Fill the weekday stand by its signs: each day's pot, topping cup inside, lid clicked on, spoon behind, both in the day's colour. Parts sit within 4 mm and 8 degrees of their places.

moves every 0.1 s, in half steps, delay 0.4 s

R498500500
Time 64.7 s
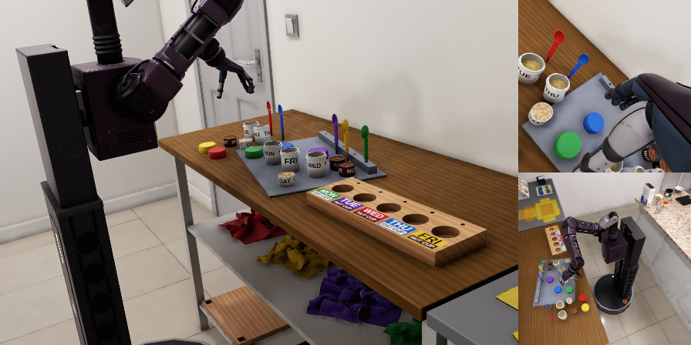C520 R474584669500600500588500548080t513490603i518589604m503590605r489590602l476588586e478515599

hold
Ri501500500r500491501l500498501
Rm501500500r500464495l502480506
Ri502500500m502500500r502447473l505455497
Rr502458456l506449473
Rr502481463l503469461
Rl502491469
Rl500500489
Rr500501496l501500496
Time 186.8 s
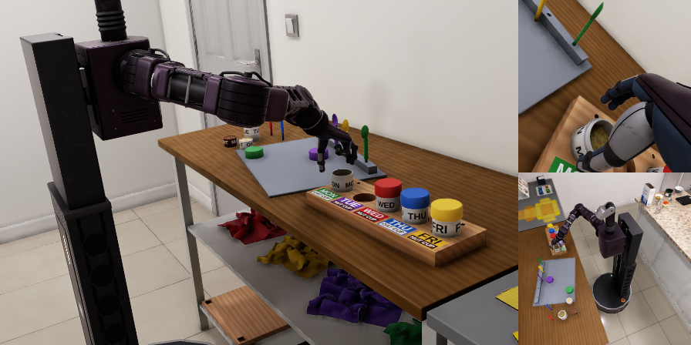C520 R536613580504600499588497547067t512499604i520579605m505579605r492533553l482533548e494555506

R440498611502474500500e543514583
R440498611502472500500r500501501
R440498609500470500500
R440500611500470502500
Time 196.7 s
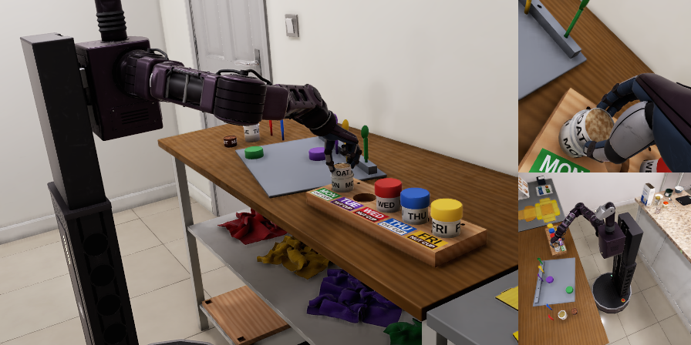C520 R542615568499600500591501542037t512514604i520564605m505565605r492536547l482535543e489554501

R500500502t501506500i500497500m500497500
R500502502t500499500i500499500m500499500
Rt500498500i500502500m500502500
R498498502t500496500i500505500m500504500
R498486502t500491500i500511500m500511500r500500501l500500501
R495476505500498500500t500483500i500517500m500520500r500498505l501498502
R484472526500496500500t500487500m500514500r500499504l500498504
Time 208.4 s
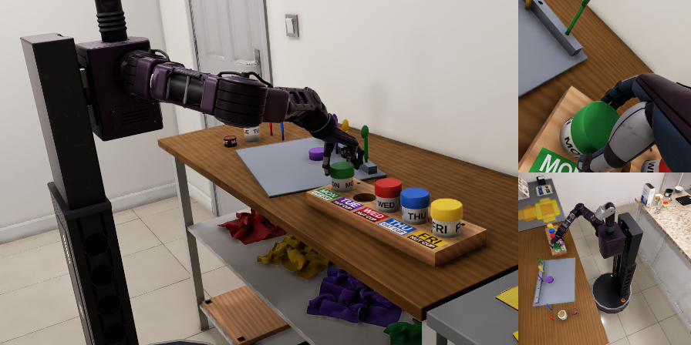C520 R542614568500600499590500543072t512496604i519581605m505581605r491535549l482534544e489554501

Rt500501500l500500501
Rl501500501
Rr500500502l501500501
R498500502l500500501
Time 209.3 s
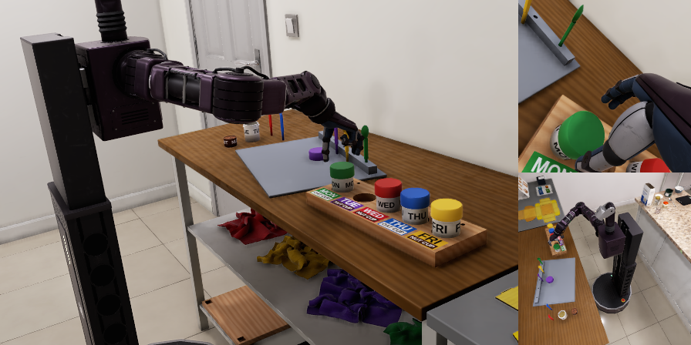C520 R542607568500600499590500543070t513498605i520580605m505581605r491534555l482533549e488552500

B501553500
B500548500
B500536500
B500519500
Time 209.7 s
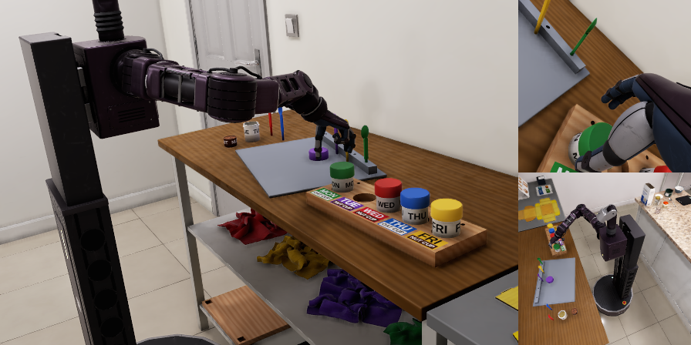C520 R535607581500600499590500543070t513498605i520580605m505581605r491534555l482533550e480552515

hold
hold
hold
hold
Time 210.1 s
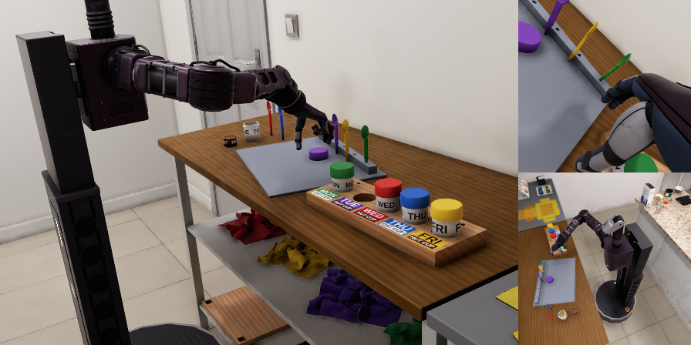C520 R526606598501600498590500543070t513498605i520580605m505581605r491534555l482533550e472552529

hold
hold
hold
hold
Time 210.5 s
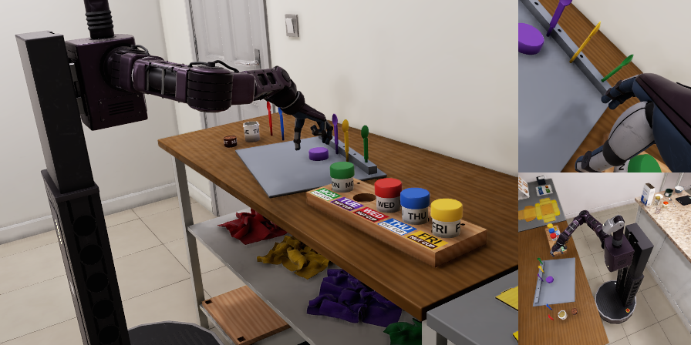C520 R527607596500600499591500543070t513498605i520580605m505581605r491534555l482533550e473552528

R494486513t500499500i500502500m500501500
R487474533500498500500
R477474563500494500500t500499500
R467484588500490500500
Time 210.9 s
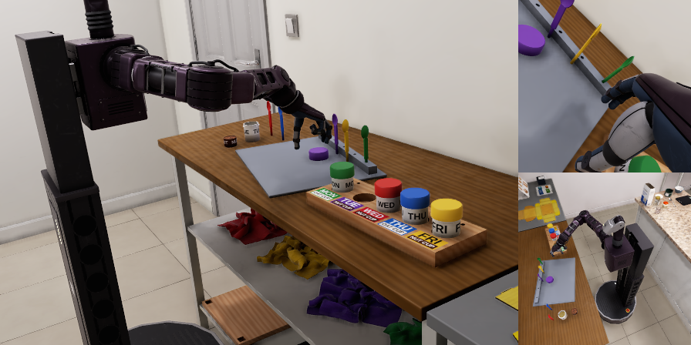C520 R526607597500600499590500543070t513498605i520580605m505581605r491534555l482533550e473552529

R460490608500488500500
R460494613500486500500
R460496613500484500500
R457498615500482500500
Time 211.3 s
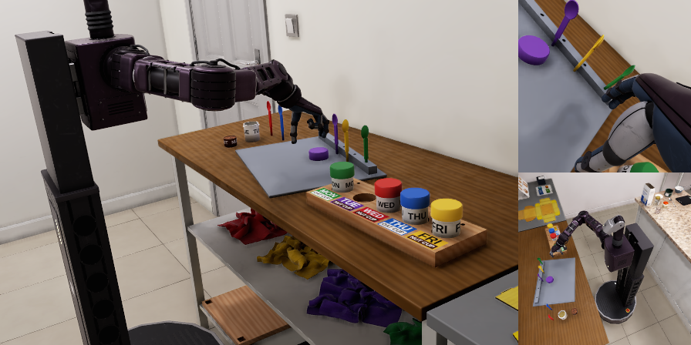C520 R523603605500600499589500545072t513497604i520582605m505581605r491534555l482533550e478553534

R457498615500480500500e546508587
R456498613502480500500e541492593
R455498615502478500500e537484596
R457498615502478500500e530478599
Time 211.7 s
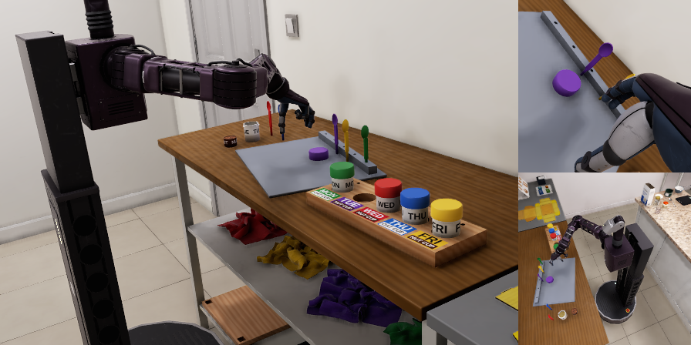C520 R515602627500600499585500553072t513497604i520582605m505581605r491534555l482533550e488557549

R458498613500478500500e524482604
R458500613500480500500e516492601
R456500613500478500500e507502604
R458498613502478500500e499502605
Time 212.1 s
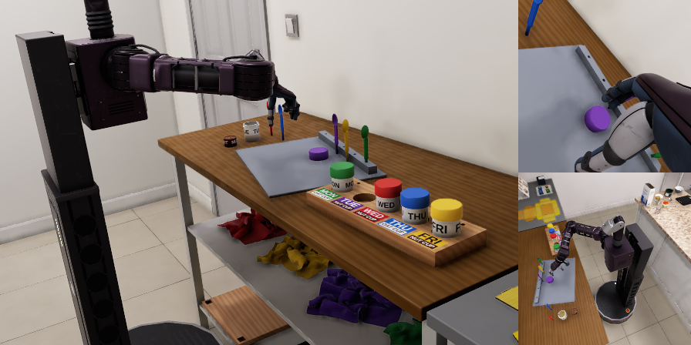C520 R507602649500600499576500565072t513497604i520582605m505582605r491534555l482533550e496554569

R456498613502480500500e493502604
R456500613502482500500
R456500613502482498500
R458500613502484498500
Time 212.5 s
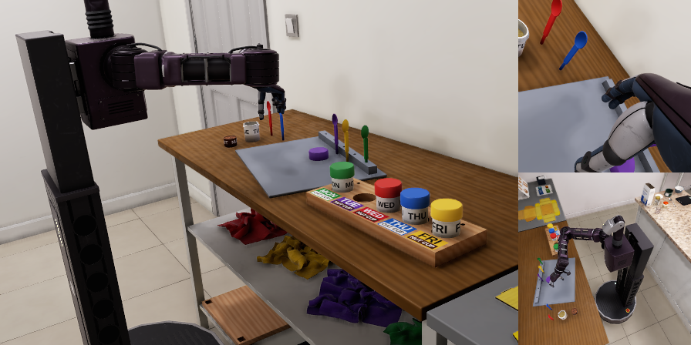C520 R499602671500600499566501575072t513497604i520582605m505582605r491534555l482533550e497553590

R458512611502486500500
R459524607500488500500
R465540588500490500500
R475552565
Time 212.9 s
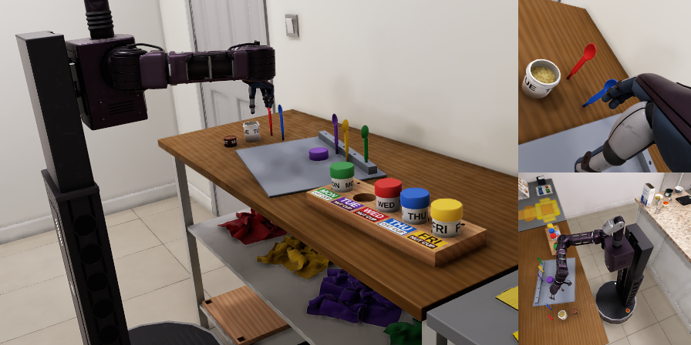C520 R490602696500600500554500584072t513497604i520582605m505582605r491534555l482533550e493554611

R485556536
R494548513502500498500
R498526502
hold
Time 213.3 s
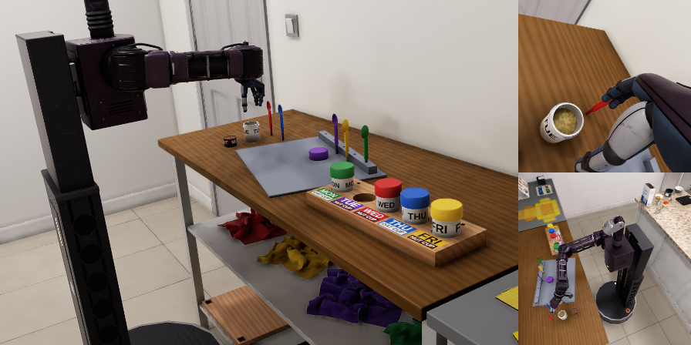C520 R483608713499600499549501587072t513497604i520582605m505582605r491534555l482533550e485558628

hold
R498500500
hold
R498506500t500505500i500493500m500495500
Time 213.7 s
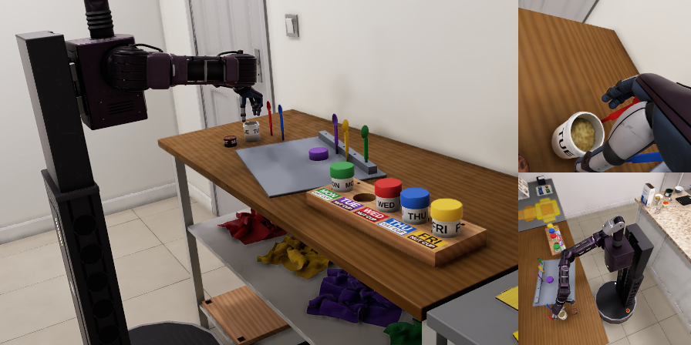C520 R482615716500600500549500587072t513497604i520582605m505582605r491534555l482533550e483562630

R496516499
R496528499t500505500i500494500m500495500
R496538499t500505500i500494500m500495500
R498536500t500505500i500493500m500495500
R498526500t500505500i500494500m500495500
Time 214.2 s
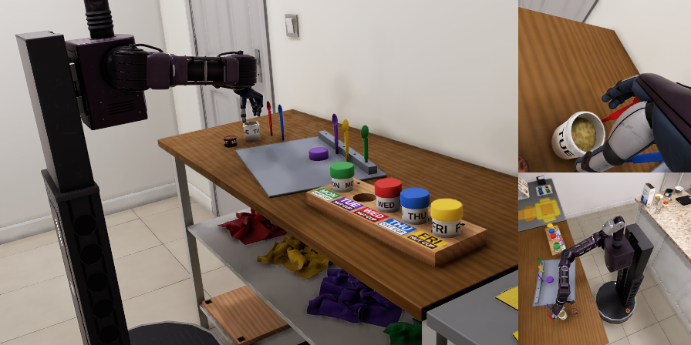C520 R482616716500600500549500587066t513500605i520578605m505579605r491534555l482533550e483563630

R498514500t500501500i500499500m500495500
R498506500t500499500m500495500
Rm500495500
Rm500495500
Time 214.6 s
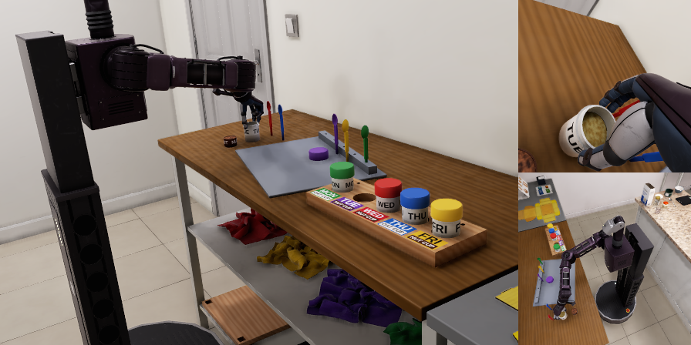C520 R482623716500600500549500587054t513505605i520571605m505573605r491534555l482533550e481566630

Rt500502500i500499500m500499500
Rt500508500i500496500m500498499r500500499
Rt500515500i500493500m500496499r500500497l501500498
Rt500516499i500493500m500493498
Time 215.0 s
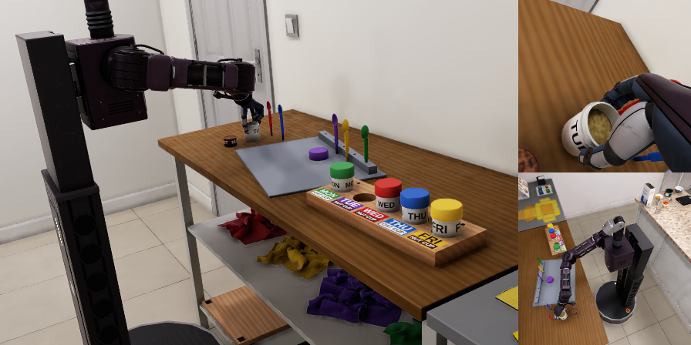C520 R482624716500600500549500587052t513504605i520570605m505567605r491534555l482533550e481567630

Ri499493500m500492498
Rt501514498i499491499m500490498r500500498l501500498
Rr500500498
Rr500500498l500500498
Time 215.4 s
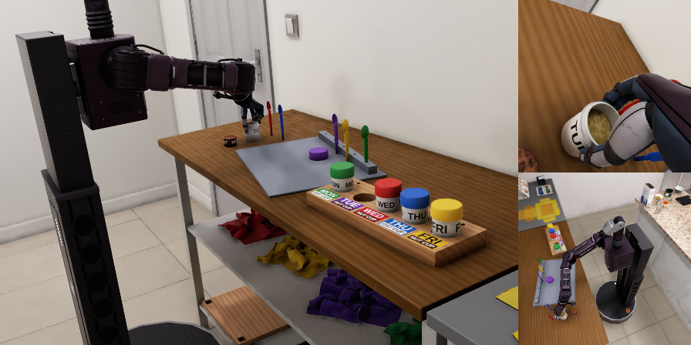C520 R482624716500600500549500587047t513508605i520568605m505567605r491534553l482533548e481567630

hold
R496498497t501515499r500500498l500500498
R497498495
hold
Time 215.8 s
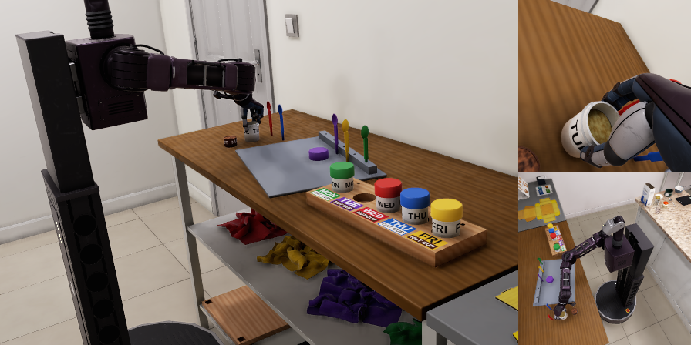C520 R482624716500600500549500587046t513508604i520567605m505566605r492534551l483533546e481567630

Rr500501498l500501499
hold
hold
R498480500
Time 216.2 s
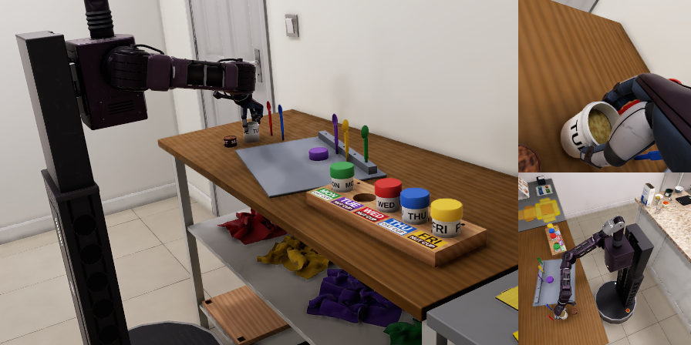C520 R482624716500600500549500587046t513508604i520567605m505566605r492534549l482533544e481567630

R498458498
R501430492
R505414480
R513402464500504500500
R522402445500506500500
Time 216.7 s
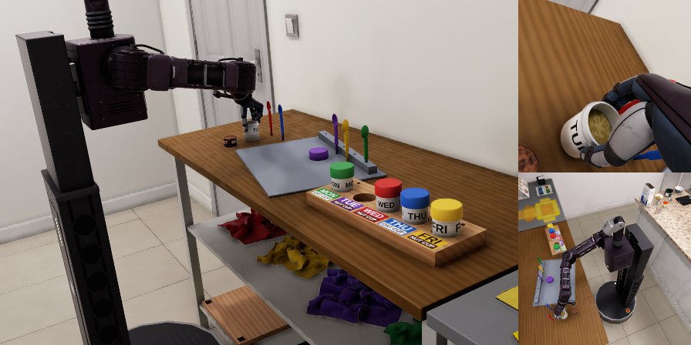C520 R482621716500600500549500587046t513508604i520567605m505566605r492535548l482534543e482565629

R529412425500510500500
R535426412500514500500
R540444401500518500500
R543458395498520500500e527454407
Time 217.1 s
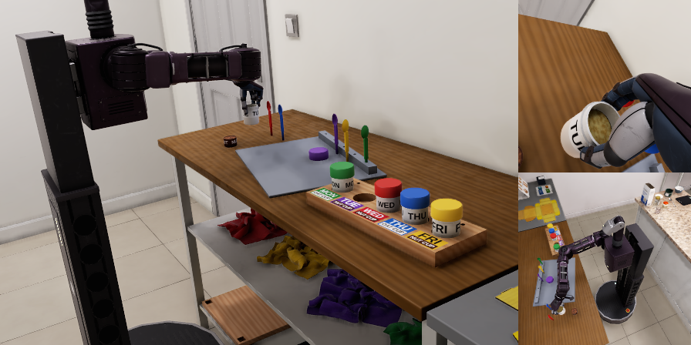C520 R485603710500600500550500586046t513508604i520567605m505566605r492535548l482534543e488554623

R544470391498522500500e522458400
R544476389500524500500e515454397
R542486387500526500500e509468396
R542492387498526500500e502480399
